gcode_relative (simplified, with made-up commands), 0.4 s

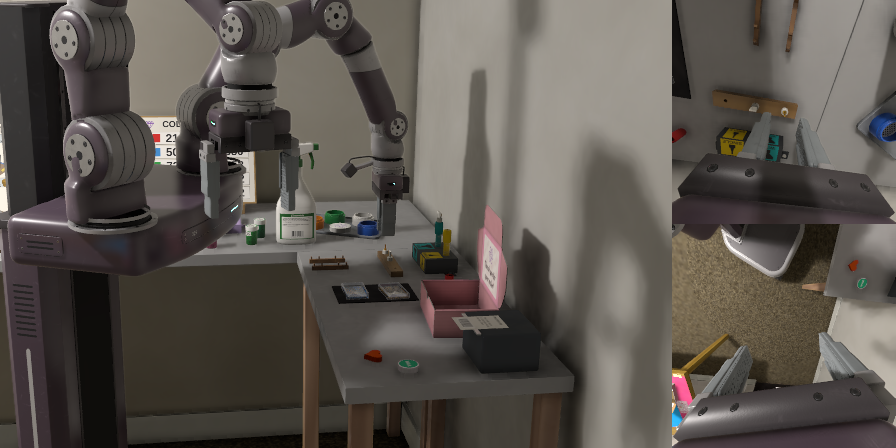R 308 -274 1007, -1 0 -100, 77 64 0, 94. L 343 470 777, 0 0 -100, -39 92 0, 37. Base. Camera 692 -1314 1288, -24 93 -27, 97 25 1

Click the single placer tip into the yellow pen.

T2 G91 G1 X-0.2 Y-0.4 Z-2.9
